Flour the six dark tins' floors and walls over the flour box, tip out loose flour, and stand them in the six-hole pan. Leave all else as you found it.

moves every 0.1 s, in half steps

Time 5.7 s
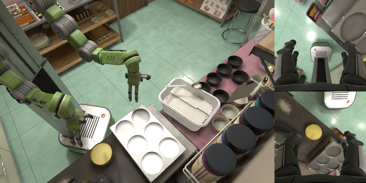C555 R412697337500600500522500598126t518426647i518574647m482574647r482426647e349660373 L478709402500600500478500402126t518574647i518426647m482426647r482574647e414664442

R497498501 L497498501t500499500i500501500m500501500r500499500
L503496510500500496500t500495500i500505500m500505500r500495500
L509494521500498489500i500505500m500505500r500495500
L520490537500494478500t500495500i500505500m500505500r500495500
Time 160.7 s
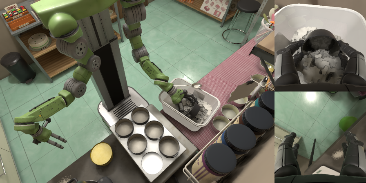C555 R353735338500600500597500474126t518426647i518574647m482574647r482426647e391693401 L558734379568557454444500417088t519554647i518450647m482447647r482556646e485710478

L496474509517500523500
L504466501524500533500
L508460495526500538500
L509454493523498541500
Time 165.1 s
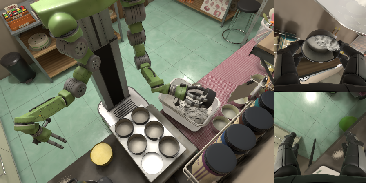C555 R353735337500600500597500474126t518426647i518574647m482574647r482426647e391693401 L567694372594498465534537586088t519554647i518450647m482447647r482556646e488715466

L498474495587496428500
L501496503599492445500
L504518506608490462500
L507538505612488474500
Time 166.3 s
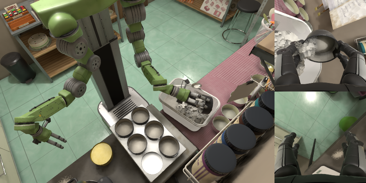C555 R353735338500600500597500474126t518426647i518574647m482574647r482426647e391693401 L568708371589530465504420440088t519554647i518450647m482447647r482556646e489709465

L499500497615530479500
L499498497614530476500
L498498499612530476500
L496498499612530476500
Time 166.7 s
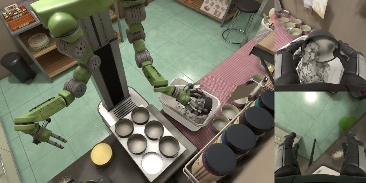C555 R353735337500600500597500474126t518426647i518574647m482574647r482426647e391693401 L568708371588540474480482404088t519554647i518450647m482447647r482556646e490703458

L496498499612530474500
L496496499611532471500
L496492499610532469500
L498488499611530467500
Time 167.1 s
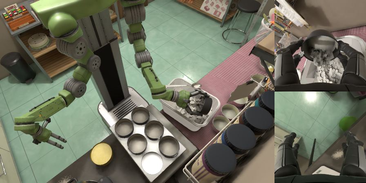C555 R353735338500600500597500474126t518426647i518574647m482574647r482426647e391693401 L567707370593535487465570438088t519554647i518450647m482447647r482556646e490698453

L497490501609528466500
L497494501608528463500
L497492501608528462500
L499486504605526458500
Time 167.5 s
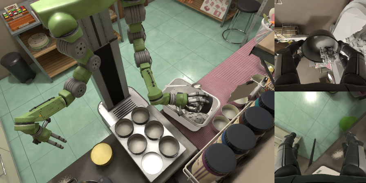C555 R353735338500600500597500474126t518426647i518574647m482574647r482426647e391693401 L567705370598517489485598515088t519554647i518450647m482447647r482556646e489696452

L500466506604524451500
L499450508598522449500
L501456509566514465500
L502476511527506491500
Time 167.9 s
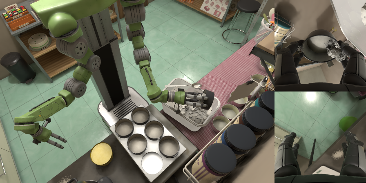C555 R353735338500600500597500474126t518426647i518574647m482574647r482426647e391693401 L567696371598497479516572567088t519554647i518450647m482447647r482556646e488696459

L506504513476492525500
L507524515432480551500
L506526513408472557500
L506518513400468550500
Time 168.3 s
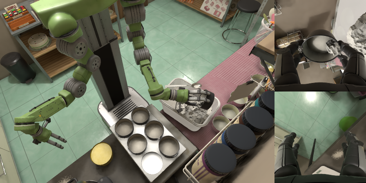C555 R353735337500600500597500474126t518426647i518574647m482574647r482426647e391693401 L568701373597523488481595524088t519554647i518450647m482447647r482556646e489694456

L506508513395466542500
L503504514392466537500
L503498514391466534500
L505492515392466532500
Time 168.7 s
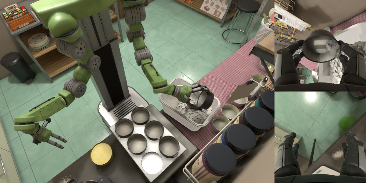C555 R353735338500600500597500474126t518426647i518574647m482574647r482426647e391693401 L569703376591540487460572444088t519554647i518450647m482447647r482556646e490695456

L505476515393468528500
L503462514394472520500
L498446510398486494500
L497438507405496462500
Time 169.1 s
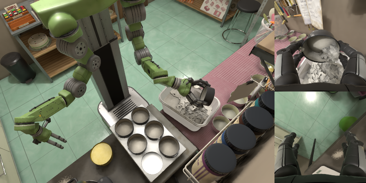C555 R353735338500600500597500474126t518426647i518574647m482574647r482426647e391693401 L569693377591529471468509406088t519554647i518450647m482447647r482556646e490700463

L496438505418506446500
L495442502426514440500
L494446498431520444500
L495448496432528460500
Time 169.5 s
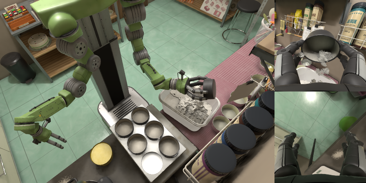C555 R353735338500600500597500474126t518426647i518574647m482574647r482426647e391693401 L568679377588474461454472416088t519554647i518450647m482447647r482556646e487711472

L497450497437534474500
L499462502452530486500
L499474502468520494500
L499486502484510498500
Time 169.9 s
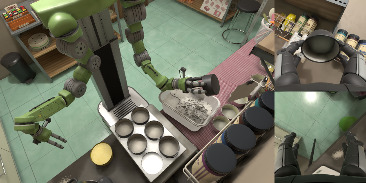C555 R353735338500600500597500474126t518426647i518574647m482574647r482426647e391693401 L568672377578454457438452438088t519554647i518450647m482447647r482556646e488715473

hold
hold
hold
hold
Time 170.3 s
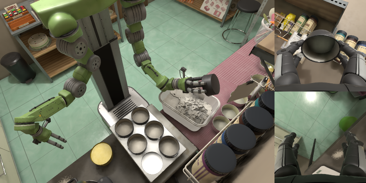C555 R353735338500600500597500474126t518426647i518574647m482574647r482426647e391693401 L568672377578454457437452438088t519554647i518450647m482447647r482556646e488715473

hold
L495498496496504509500
L489498489495508519500
L480498480493514536500
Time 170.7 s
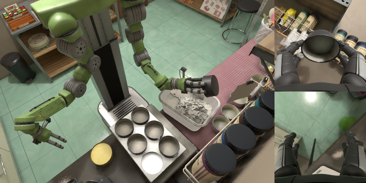C555 R353735338500600500597500474126t518426647i518574647m482574647r482426647e391693401 L566672375580461455440445442088t519554647i518450647m482447647r482556646e487714472

L471500468491518552500
L465502457489522569500
L461510449488522579500
L458518446486518584500
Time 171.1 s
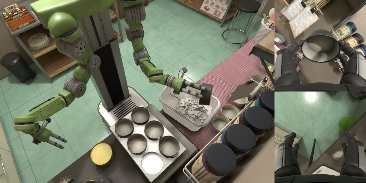C555 R352735338500600500597500474126t518426647i518574647m482574647r482426647e391693401 L559674364583499445469416455088t519554647i518450647m482447647r482556646e487707468

L458526446487512587500
L461532449490506588500
L464536453493500587500
L467540456496492586500
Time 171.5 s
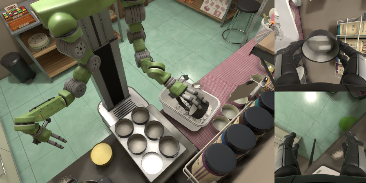C555 R353735337500600500597500474126t518426647i518574647m482574647r482426647e391693401 L550683353568545441526411462088t519554647i518450647m482447647r482556646e490698454

L469546456499486587500
L469550456505478585500
L471552457512474583500
L473554458517468579500
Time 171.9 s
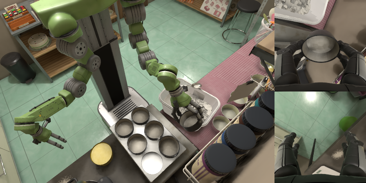C555 R353735338500600500597500474126t518426647i518574647m482574647r482426647e391693401 L543696343537581454578447468088t519554647i518450647m482447647r482556646e497685438

L475554459523466575500
L477548464525468565500
L481540470523470553500
L488530481518478537500
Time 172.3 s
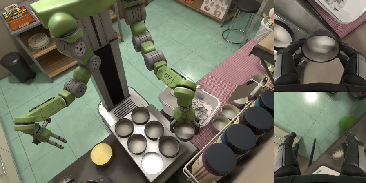C555 R353735337500600500597500474126t518426647i518574647m482574647r482426647e391693401 L537706335505597476598491484088t519554647i518450647m482447647r482556646e506669421

L492520488512486524500
L495510496504494512500
hold
hold
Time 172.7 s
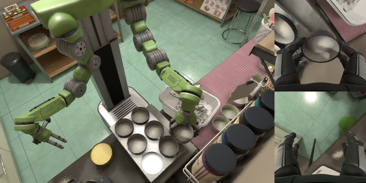C555 R353735338500600500597500474126t518426647i518574647m482574647r482426647e391693401 L536709334498598480599500488088t519554647i518450647m482447647r482556646e509664417

hold
hold
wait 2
L502498505
hold
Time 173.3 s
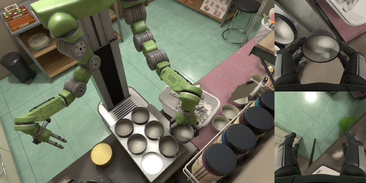C555 R353735338500600500597500474126t518426647i518574647m482574647r482426647e391693401 L536709334498598479599499488088t519554647i518450647m482447647r482556646e509664417

hold
hold
B500497500
B500489500
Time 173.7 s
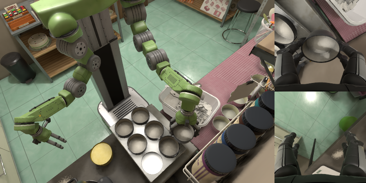C555 R352735337500600500597500474126t518426647i518574647m482574647r482426647e391693401 L536709334498598479599500488088t519554647i518450647m482447647r482556646e509664417

B499477500
B499465500
B499456500
B499449499
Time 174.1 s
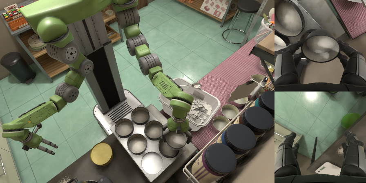C555 R340735328500600500597500474126t518426647i518574647m482574647r482426647e380693393 L523709325498598479599500488088t519554647i518450647m482447647r482556646e498664409

B498446499
B498445500
B499448500
L502498505500500500500 B499455500
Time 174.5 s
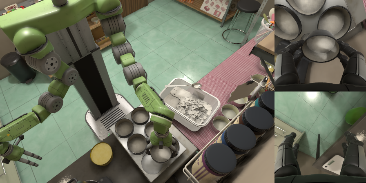C555 R320735314501600500597499474126t518426647i518574647m482574647r482426647e362693379 L504709310498598479599499488088t519554647i518450647m482447647r482556646e480664395

B499463500
B499473500
B500485500
hold
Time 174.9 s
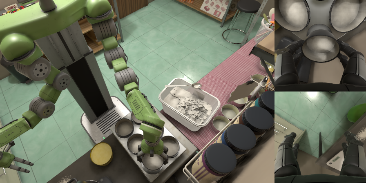C555 R313735308501600500597499474126t518426647i518574647m482574647r482426647e352693372 L496709304498598480599499488088t519554647i518450647m482447647r482556646e470664388

hold
hold
hold
hold
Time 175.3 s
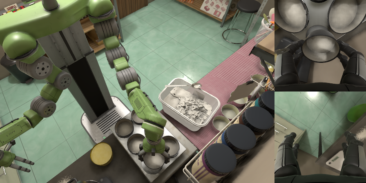C555 R314735308500600500597500474126t518426647i518574647m482574647r482426647e352693371 L497709305498598479599500488088t519554647i518450647m482447647r482556646e470664388

hold
hold
hold
hold
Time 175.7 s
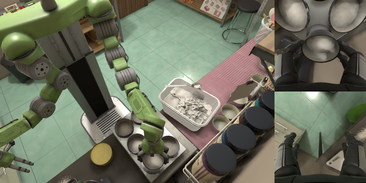C555 R313735308500600500597500474126t518426647i518574647m482574647r482426647e352693371 L497709304498598480599499488088t519554647i518450647m482447647r482556646e470664387

hold
L497508503
L493518502
L493532502497500501500
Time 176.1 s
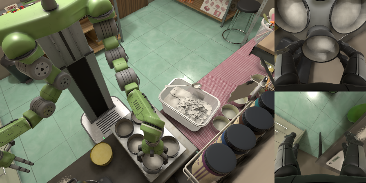C555 R313735308500600500597500474126t518426647i518574647m482574647r482426647e352693371 L496711304498598479599499488088t519554647i518450647m482447647r482556646e470665388

L493540502497500503500
L494542504
L497536503
L499532504
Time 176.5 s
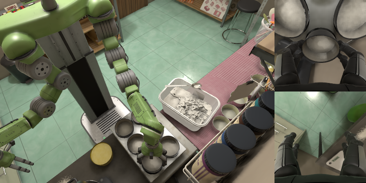C555 R313735308500600500597500474126t518426647i518574647m482574647r482426647e352693371 L495721304497598479599501488088t519554647i518450647m482447647r482556646e469670389

L499524504
L501516503
L501510503
L501504503
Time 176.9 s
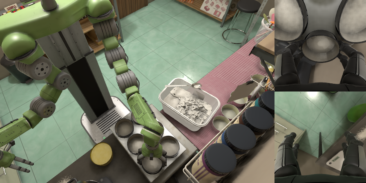C555 R313735308500600500597500474126t518426647i518574647m482574647r482426647e352693371 L495724304497598478599501488088t519554647i518450647m482447647r482556646e469672389

hold
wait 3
Lt500487500i500523498m500522499r500475500
L500500504t500496500i500508500m500508500r500491501
Lt500501500i500499500m500499500r500501500
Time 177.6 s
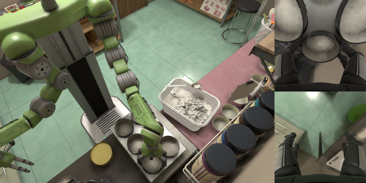C555 R313735308500600500597500474126t518426647i518574647m482574647r482426647e352693371 L495725304497598479599501488089t519554647i518449647m482446647r482557646e469672389

L499496502t500501500i500499500m500499500r500501500
L499494502t500502500i500499500m500499500r500501500
Lt500502500i500498500m500498500r500502500
L500496504t500506500i500493500m500495500r500505500
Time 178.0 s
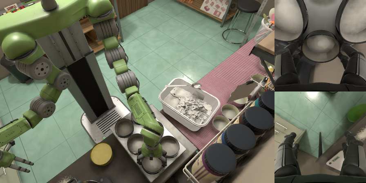C555 R313735308500600500597500474126t518426647i518574647m482574647r482426647e352693371 L495724304497598478599501488094t519556647i518447647m482444647r482559646e469672389

L501492503t500507500i500489500m500492500r500507501
L501488503t500505500i500492500m500494500r500504501
L499480504t499500500i500498500m500499500r500498501
L499462504t499504499i500496500m500496500r500502500
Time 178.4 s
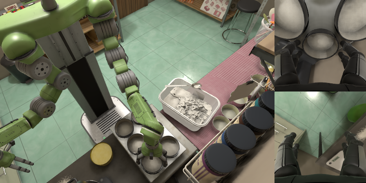C555 R313735308500600500597500474126t518426647i518574647m482574647r482426647e352693371 L495721304497598478599501488108t519562647i518438647m482438647r482563647e469671389

L499442504t500506500i500494500m500494500r500504500
L499422508496500499500
L495412519493500497500t500502500
L488412538485500494500
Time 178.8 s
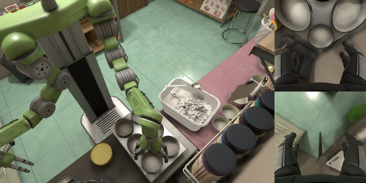C555 R313735308500600500597500474126t518426647i518574647m482574647r482426647e352693371 L494704306499597474599498488120t519568647i518432647m482432647r482568647e469668390

L481420557481502495500
L477440568479502494500
L478458571481500493500
L482476559485500494500
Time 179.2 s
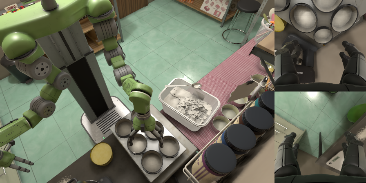C555 R313735308500600500597500474126t518426647i518574647m482574647r482426647e352693371 L490692320503591459599491488120t518568647i518432647m482432647r482568647e464676403

L487490540491500496500
L494498521
hold
hold
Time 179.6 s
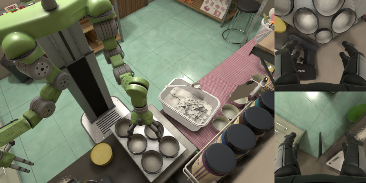C555 R313735308500600500597500474126t518426647i518574647m482574647r482426647e352693371 L489692323504590457599490489120t518568647i518432647m482432647r482568647e462680408

hold
hold
hold
hold
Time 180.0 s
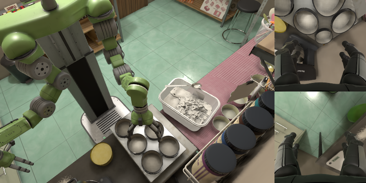C555 R313735308500600500597500474126t518426647i518574647m482574647r482426647e352693371 L489692323504590457599490489120t518568647i518432647m482432647r482568647e462680408

hold
hold
hold
hold
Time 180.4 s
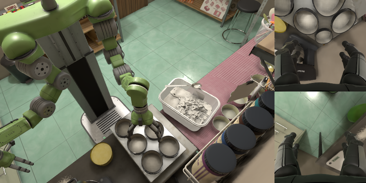C555 R313735308500600500597500474126t518426647i518574647m482574647r482426647e352693371 L489692323504590457599490488120t518568647i518432647m482432647r482568647e462680408

done
